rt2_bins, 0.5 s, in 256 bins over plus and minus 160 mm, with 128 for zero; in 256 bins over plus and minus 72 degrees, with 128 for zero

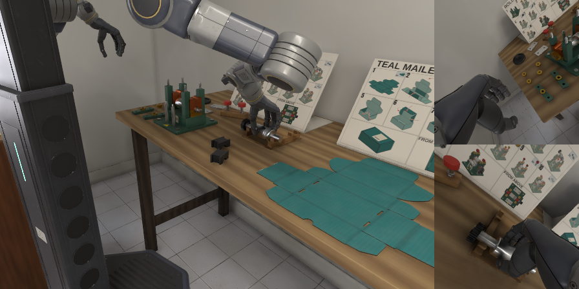R 458 -272 35, 1 0 -100, 96 -29 1, 33, tips 16 22 124, 21 70 126, 4 70 125, -12 70 122, -27 67 109. L 372 375 243, 0 0 -100, -94 34 0, 44, tips 15 -17 124, 21 -76 126, 4 -76 125, -13 -77 122, -28 -79 109. Base. Camera -405 -717 411, 74 54 -41, 59 -81 0

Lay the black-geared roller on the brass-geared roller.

0 128 133 174 128 128 128 207 128 128 128 128 128 128 128 128 128 128 128 128 128 127 127 128 128 128 128 128 128 138 128 128 128 128 128 128 128 128 128 128 128 128 128 128 128 128 128 128
